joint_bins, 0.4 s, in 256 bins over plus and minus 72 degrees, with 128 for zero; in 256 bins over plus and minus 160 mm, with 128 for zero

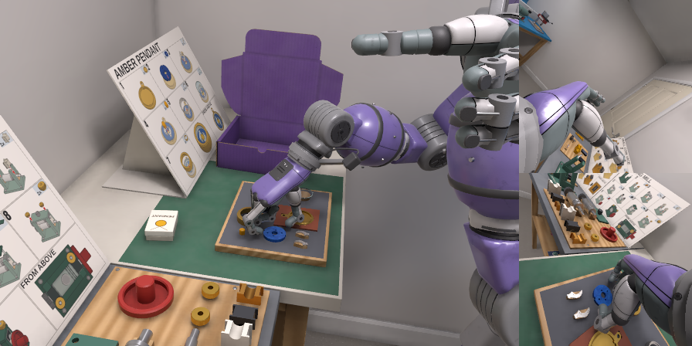R joints 36 15 -27 100 22 -75 4, 496 -61 24, 0 0 -100, 89 46 1, 30, tips 16 16 107, 16 78 108, 6 44 74, -10 40 66. L joints 49 12 -8 139 -56 -98 102, 434 349 458, 93 36 -2, 36 -93 -3, 96, tips 15 12 123, 21 -106 124, 4 -106 125, -13 -107 122. Torso joints 512. Base. Camera 536 660 540, -1 -88 -48, -100 -2 5

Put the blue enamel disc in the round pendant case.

127 128 128 127 128 130 128 81 128 128 128 128 128 128 128 128 128 128 128 128 128 128 128 128 128 128 128 255 128 128 128 128 128 128 128 128 128 128 128 128 128 128 128 128
